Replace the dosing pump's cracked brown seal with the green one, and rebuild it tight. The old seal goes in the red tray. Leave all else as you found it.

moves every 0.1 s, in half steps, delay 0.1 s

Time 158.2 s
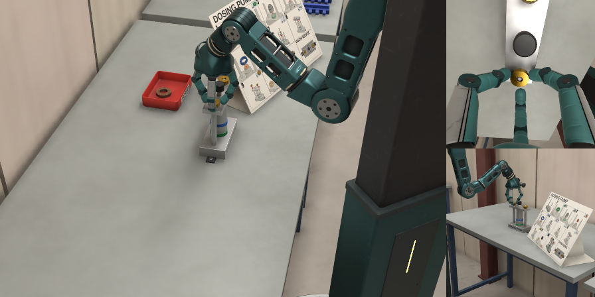C538 R500725591500600501580501440032t500475652i520511652m479512652e567699556

hold
Ri501501500
hold
R499500497
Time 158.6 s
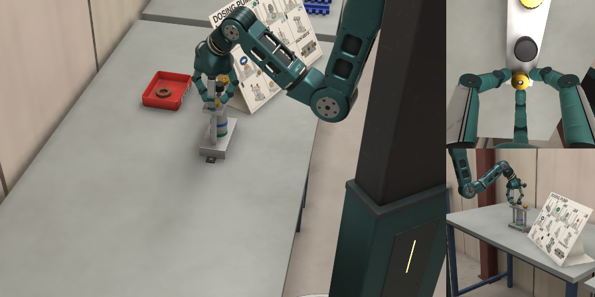C538 R500725592500600501580500440033t500475652i521512652m479512652e567699557

R497500498
hold
hold
hold
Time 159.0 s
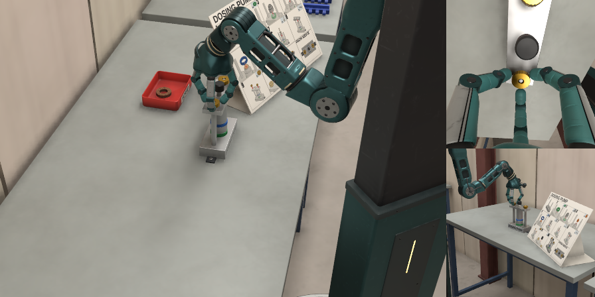C538 R500725591500600501580500440033t500475652i521512652m479512652e567699556

Rt500502500i499500500
Rt500505500i496498500m503498500
Rt500505500
Rt500500499i496498500
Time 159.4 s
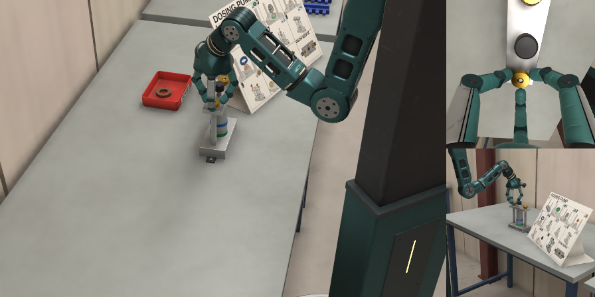C538 R500725591500600501580501440029t500477653i520512652m480512652e567699556

Rt500499500i501500500m503498501
Rm503498501
Rm504498500
Rt500504499i495497498m505497498
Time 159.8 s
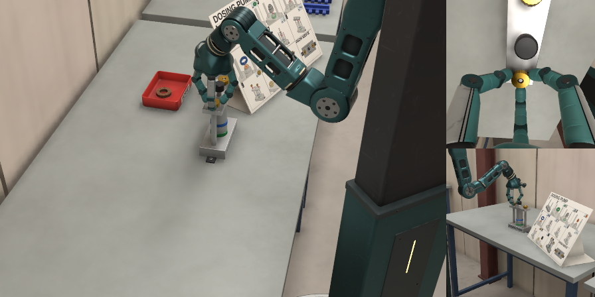C538 R500725591500600501580500440028t500477653i520512653m482510653e567699556

Rt500515494i481489491m517490490
Rt500520490i475486485m523487484
Rt500522488i472484482m527484481
R500500500500514500500t500525486i469482478m531482477
R500498500500532500500t500528484i465480474m534480473
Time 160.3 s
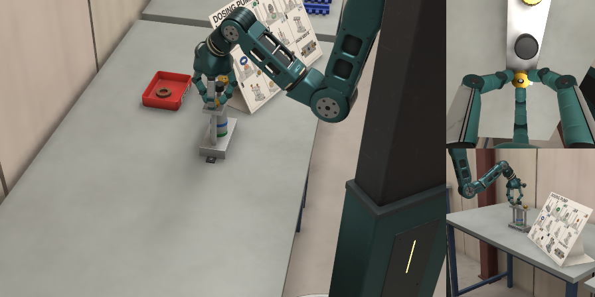C538 R500725591500600501579500439023t500479652i518510652m484509652e567699556

R500498500500540500500t500528483i465480473m534480472
R500498500500542500500i466480474m533481473
R500498500500542500500t500530481i462479469m536479468
R500498500500542500500t500533478i460477464m539477463
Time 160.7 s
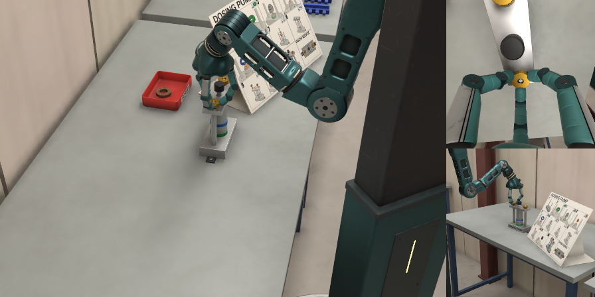C538 R500725591500600500558500419022t500480651i518510652m485509652e565698556

R501498498500542500500
R501498498500542500500
R503498499500528500500
R503498499500512500500
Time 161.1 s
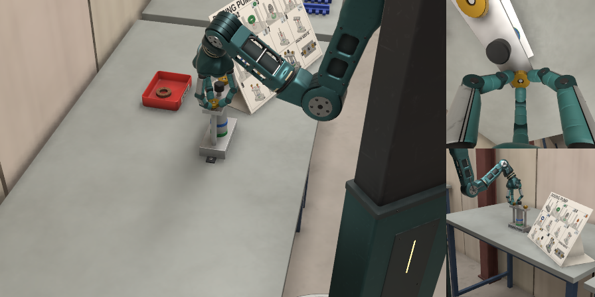C538 R499725591500600500532500405022t500480651i517510651m485509651e561698557

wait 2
Rt500521489i472485482m527485482
Rt500504499i495497498m505497498
Rt500499500i501500500m499500500
Rt500499500i501501500
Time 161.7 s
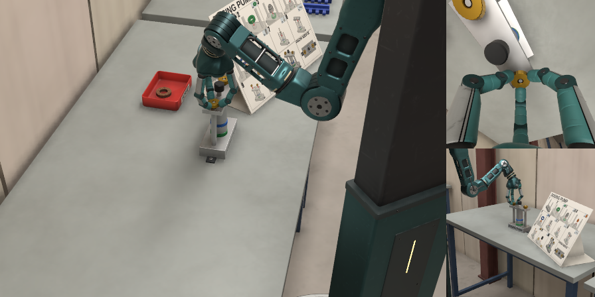C538 R500725591500600500531500405023t500479652i518510652m484509652e561698557

Rt500499499i501501500m499500499
R500500500t500499499i502501500m499501499
Rt500498499
hold
hold
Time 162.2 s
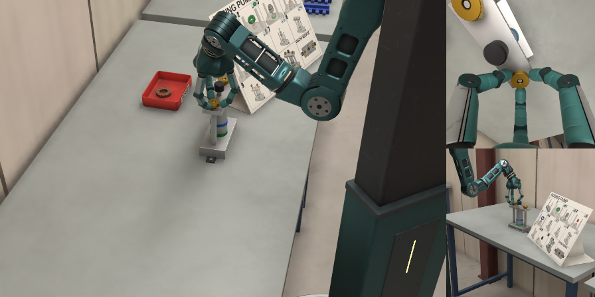C538 R500725591500600500530500405030t500475651i521512652m481511651e561698557

Rt500501500
hold
Ri501500500m497502501
Rt500499501i501501500
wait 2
R499500502m499501500
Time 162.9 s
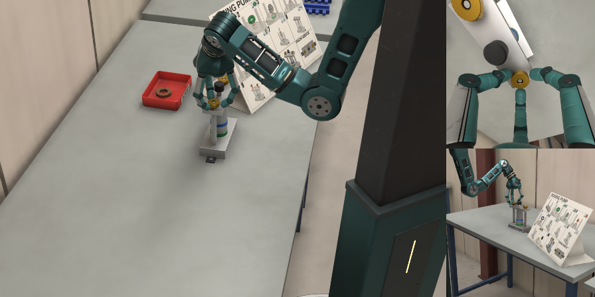C538 R500725591500600500530500405033t500475652i522513652m479512652e561698557

R498502503t500499500i501501500
hold
hold
hold
R500486500t500495500i504502500m496503500
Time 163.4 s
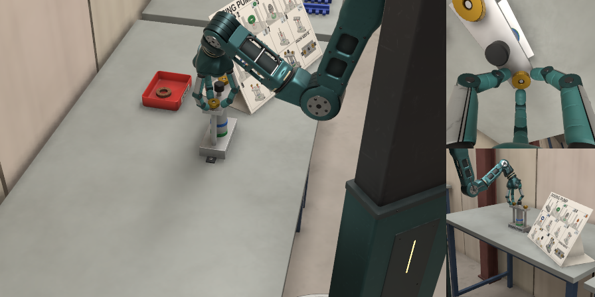C538 R499725592500600500530500405035t500474652i523513652m478513652e561698557

R501470498t500490500i509505500m491505500
R501450498t500485500i513507500m487508500
R503436502t500487500i512507500m488507500
R513432509
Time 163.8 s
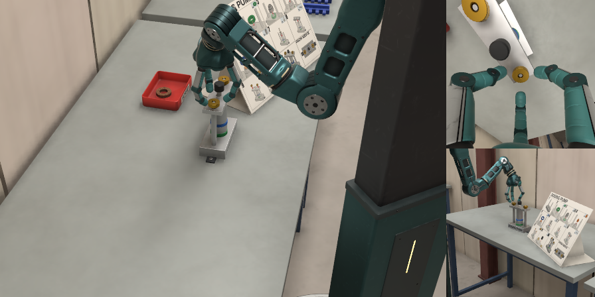C538 R500719591500600500530500405053t500465652i530517652m471517652e558697558

R527438517
R550454530
R568472542
R581488549
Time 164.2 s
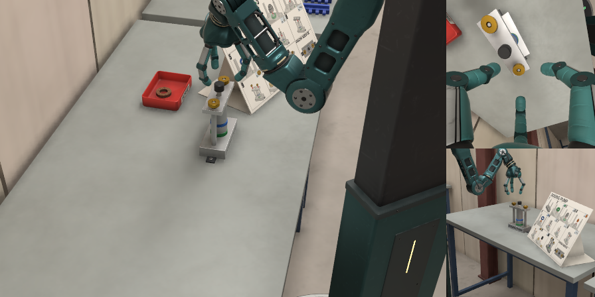C538 R505706595500600501530501405070t500457652i537522652m463521652e554695561

R583496548
R582500547
R574500544
R556500534
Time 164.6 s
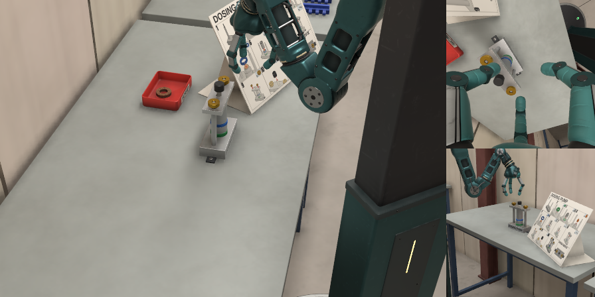C538 R523704606500600500530500405070t500457652i538522652m463522652e562697563

R536502522
R518500510
hold
hold
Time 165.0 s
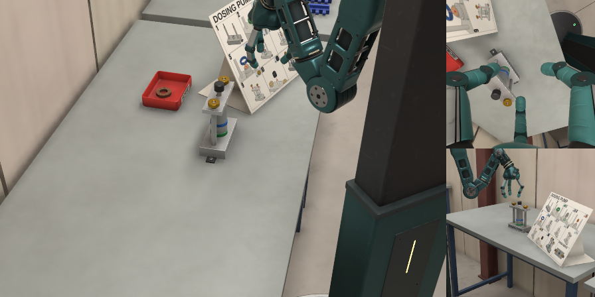C538 R532704611500600500530500405070t500457652i538522652m463522652e566698564

hold
hold
hold
hold
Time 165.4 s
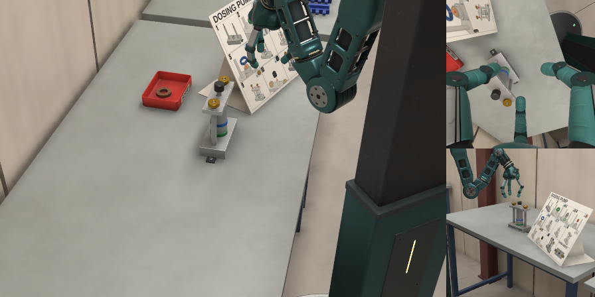C538 R532704611500600500530500405070t500457652i538522652m463522652e566698564

hold
hold
hold
hold
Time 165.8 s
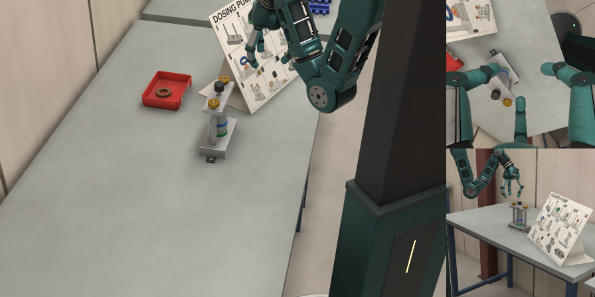C538 R532704611500600500530500405070t500457652i538522652m463522652e566698564

hold
hold
hold
hold
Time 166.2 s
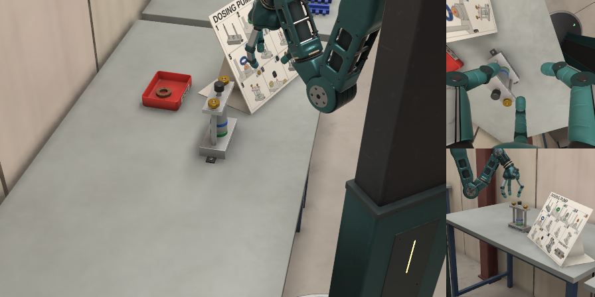C538 R532704611500600500530500405070t500457652i538522652m463522652e566698564

done
